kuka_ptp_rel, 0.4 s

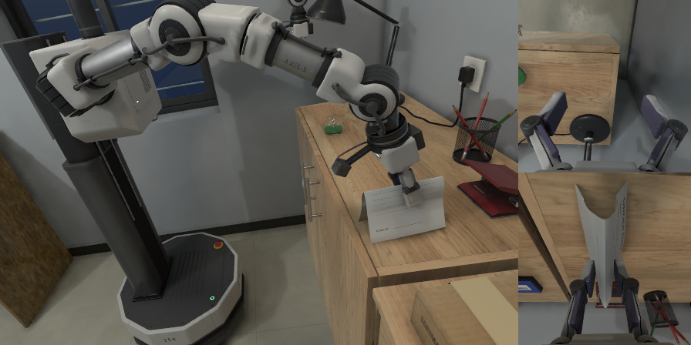R joints 110 25 48 1 -43 -30, 750 -497 940, 33 2 -94, -8 100 0, 26. L joints 128 0 66 0 -62 0, 680 247 1056, 0 0 -100, 0 100 0, 96. Torso joints 672. Camera 508 -944 1302, -5 86 -51, 99 -4 -16

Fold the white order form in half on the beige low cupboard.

R: PTP_REL {A1 2.59, A2 -2.48, A3 5.79, A4 -11.00, A5 6.53, A6 6.29}
R: GRIP(14.8)
